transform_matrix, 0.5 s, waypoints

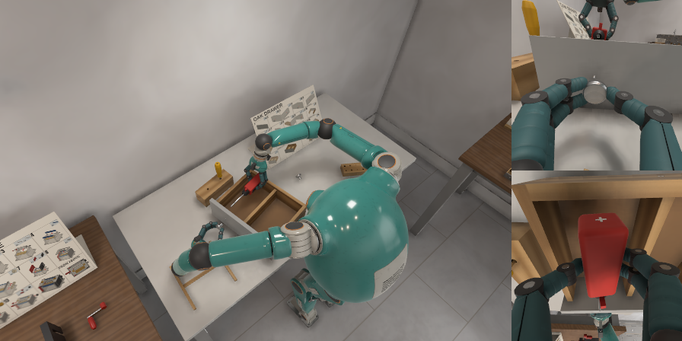R 463 113 135, -7 30 -95, -97 -24 -1, 34, tips 0 -21 142, 12 30 148, -12 30 148. L 399 365 69, 24 -97 -2, -97 -24 1, 20, tips 0 19 144, 12 -19 146, -12 -18 145. Base. Camera -252 625 1403, 48 -35 -80, -61 -79 -2
right matrix: 0.235 -0.970 -0.066 0.463 -0.924 -0.244 0.295 0.113 -0.302 -0.009 -0.953 0.135; gripper: 0.034; thumb: 0.000 -0.021 0.142; index: 0.012 0.030 0.148; middle: -0.012 0.030 0.148
left matrix: 0.014 -0.971 0.240 0.399 -0.022 -0.241 -0.970 0.365 1.000 0.008 -0.024 0.069; gripper: 0.020; thumb: 0.000 0.019 0.144; index: 0.012 -0.019 0.146; middle: -0.012 -0.018 0.145
base: 0.000 0.000 0.000

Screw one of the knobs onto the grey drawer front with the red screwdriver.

right matrix: 0.237 -0.970 -0.061 0.466 -0.924 -0.244 0.293 0.111 -0.299 -0.013 -0.954 0.085; gripper: 0.020; thumb: 0.000 0.017 0.118; index: 0.012 -0.010 0.132; middle: -0.012 -0.010 0.132
left matrix: 0.013 -0.971 0.240 0.399 -0.021 -0.240 -0.970 0.365 1.000 0.008 -0.024 0.070; gripper: 0.006; thumb: 0.000 -0.013 0.127; index: 0.012 0.009 0.132; middle: -0.012 0.010 0.132
